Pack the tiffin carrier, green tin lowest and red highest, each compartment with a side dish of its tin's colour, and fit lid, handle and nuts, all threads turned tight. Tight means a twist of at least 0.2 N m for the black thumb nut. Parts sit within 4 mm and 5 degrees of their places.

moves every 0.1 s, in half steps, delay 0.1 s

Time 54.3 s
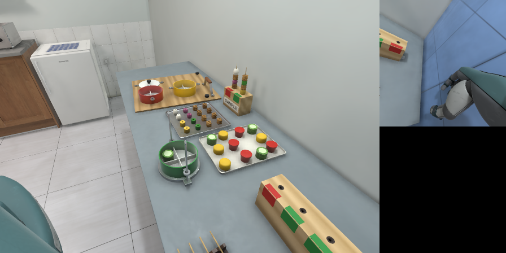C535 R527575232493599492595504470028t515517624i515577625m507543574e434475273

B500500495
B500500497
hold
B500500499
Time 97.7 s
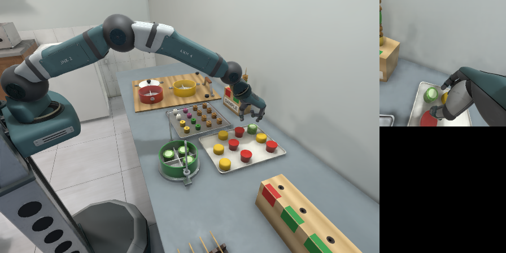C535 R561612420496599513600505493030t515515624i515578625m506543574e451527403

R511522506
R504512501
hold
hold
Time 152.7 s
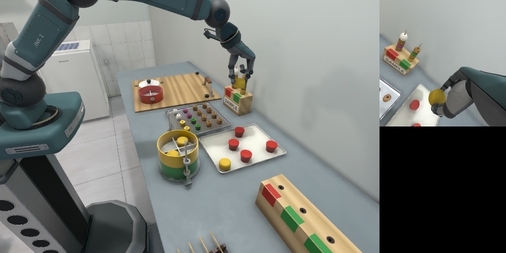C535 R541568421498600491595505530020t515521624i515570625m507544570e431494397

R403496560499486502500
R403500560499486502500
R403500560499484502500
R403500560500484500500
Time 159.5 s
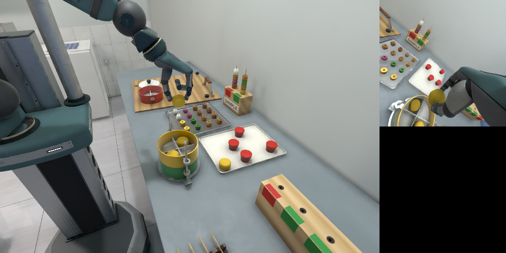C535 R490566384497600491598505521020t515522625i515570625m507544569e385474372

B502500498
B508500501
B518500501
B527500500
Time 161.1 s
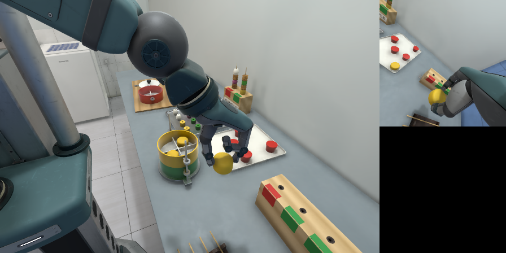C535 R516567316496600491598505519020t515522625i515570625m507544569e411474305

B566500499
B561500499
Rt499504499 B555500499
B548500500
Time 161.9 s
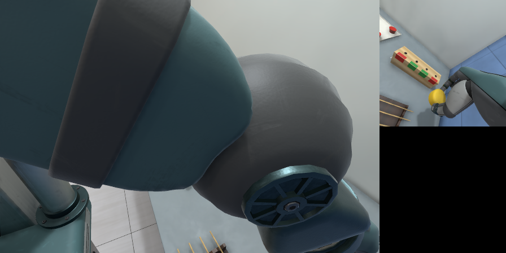C535 R532567273496600491598505519020t514522624i515571625m507544569e427474263

hold
B501500507
B499500521
B500500537
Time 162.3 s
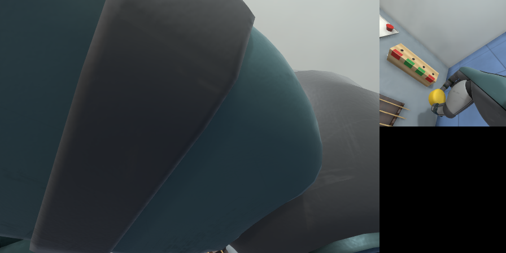C535 R534567270496600491598505519020t514522624i515571625m507544569e429474259

R500500500 B500500551
R499498502 B500500561
B500500569
B500500574
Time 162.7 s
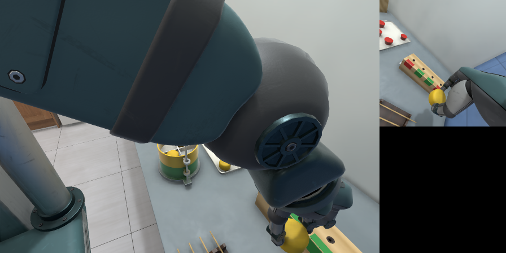C535 R533567288497600491595505532020t514522624i515571625m507544569e430474263

R500500500 B500500576
B500500574
B500500569
B500500561
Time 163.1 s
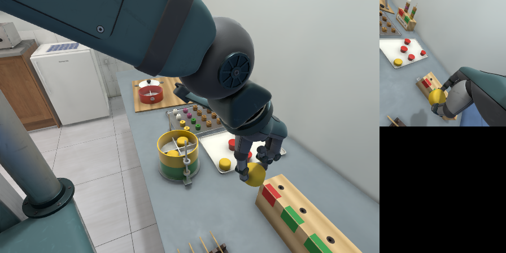C535 R527566312499600491587505549020t514522624i515571625m507544569e431474269

B500500550
B500500536
R501500498 B500500521
hold
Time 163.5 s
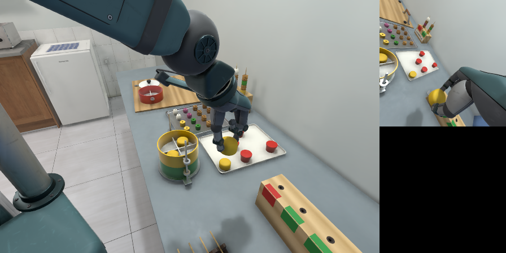C535 R518566333501600491577505564020t514522624i515571625m507544569e432474273

R501500498t501504500
hold
hold
hold
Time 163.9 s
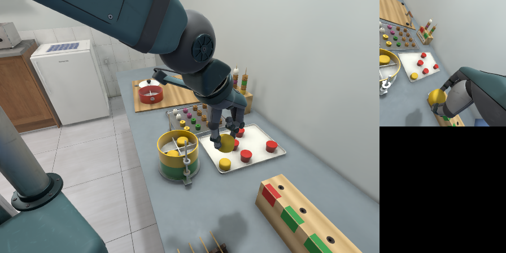C535 R518567334501600491576505565020t515522625i515571625m507544569e432474273

R490500509500496500500
R478500524500492500500
R460500545500486500500
R444500562500482500500
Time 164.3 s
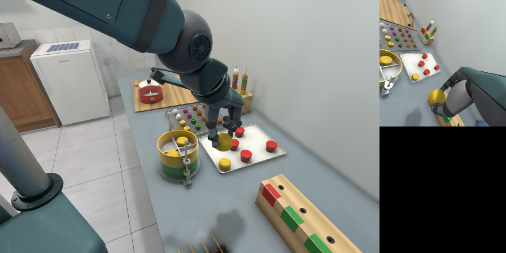C535 R516567337502600490574505567020t515522625i515571625m507544569e431474273

R436498574500478500500
R430498578500476500500
R429500580500476500500
R427502581502478501500
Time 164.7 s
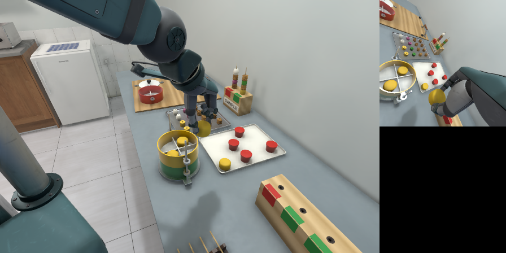C535 R504566350503599491563505577020t515522625i515571625m507544569e429474276

R427508581502478501500
R430518578500478500500
R434536573500480500500
R440554567502482501500
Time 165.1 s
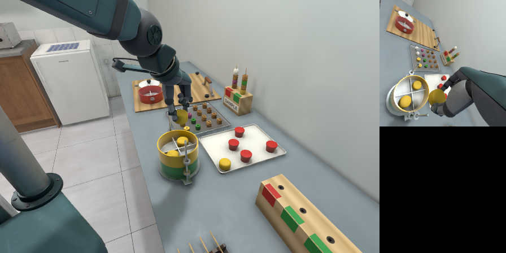C535 R490568366505600491550505587020t515522625i515571625m507544569e429475281

R452570554502486501500
R464580540500490500500
R476578523
R486566510502498501500
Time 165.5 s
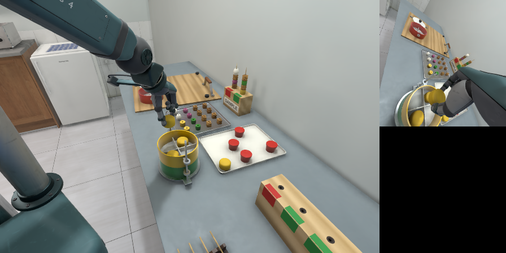C535 R481582377505600492540505591020t515522625i515571625m507544569e432478291

R492544503
R497526501
R499512502500500500500
R500504500
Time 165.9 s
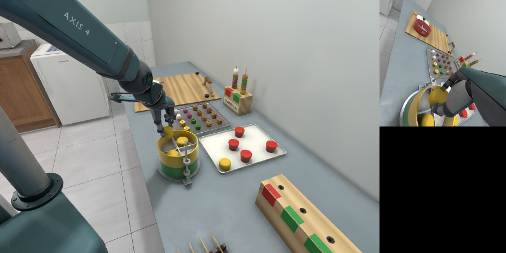C535 R479592379505600492540505592020t515522625i515571625m507544569e435481296

hold
hold
R498510499
R497524501
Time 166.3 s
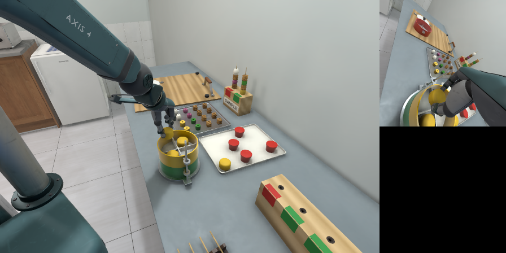C535 R479593379505600492539505592020t515522625i515571625m507544569e435481297

R497538501
R499544502
R500542500
R500536500
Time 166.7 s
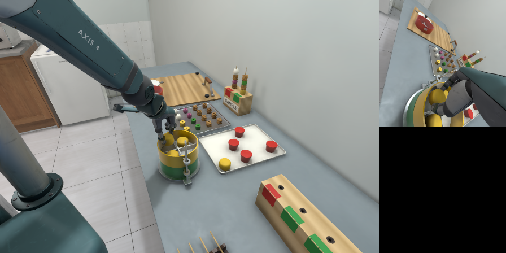C535 R479601379505600492539505592020t515522625i515571625m507544569e437484301

R500526500
R500520500t500503499i500497499
Rt500501500i500499500
Rt500499500i500501500
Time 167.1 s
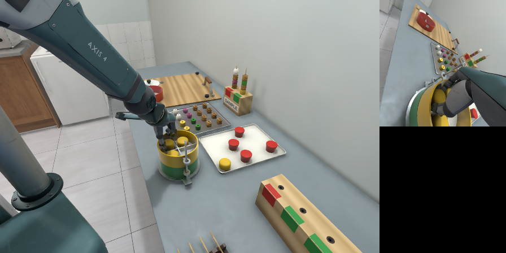C535 R479606379505600492539505592020t515522625i515571625m507544569e439486304

Rt500497500i500503500
Rt500495500i500505500
hold
Rt500498500m500500502
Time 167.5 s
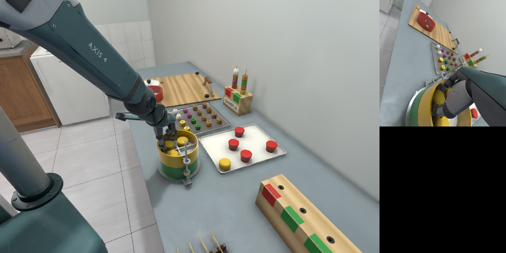C535 R479606379505600492539505592026t515518625i515575625m507544569e439487304

Rm500500504
hold
hold
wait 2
R501484498t500501500m500500501
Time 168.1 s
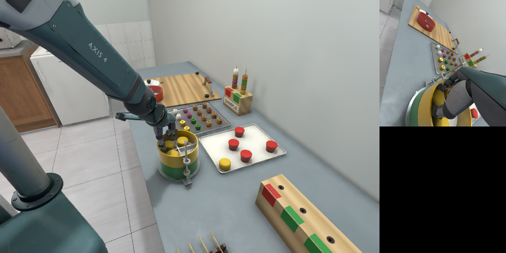C535 R479606379505600492539505592028t515517625i515576625m507544573e439487304

R507466498t500498500i500502500
R527448495499502497500t500498500
R553440490499506497500
R580456485500510496500
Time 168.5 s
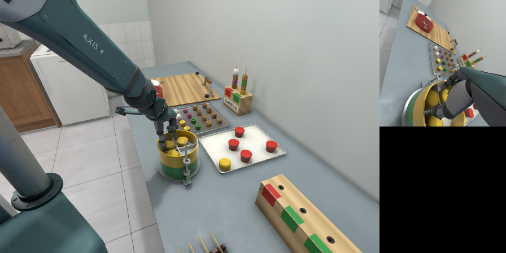C535 R481600379506600492540505592030t515516625i515577625m507544574e438484301

R600480484500512496500
R611498484498512495500
R613504483498512495500
R610514480498512493500
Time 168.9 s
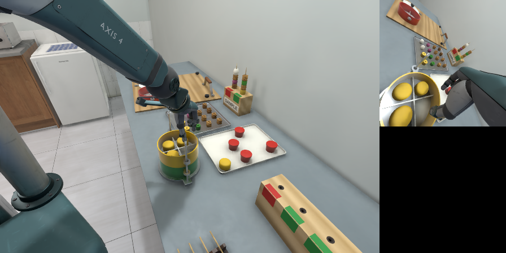C535 R500594376508599491547505588030t515515625i515578625m507544574e444485299

R606530480498510493500
R589554484498508495500
R571574488500506496500
R544580491
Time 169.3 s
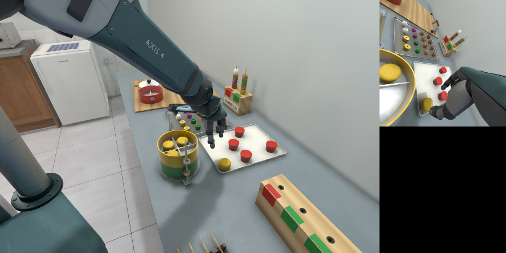C535 R521601373510599488554504584030t515515625i515578625m507544574e455493303

R522572493
R508552495501500498500
R503534497
R501516498
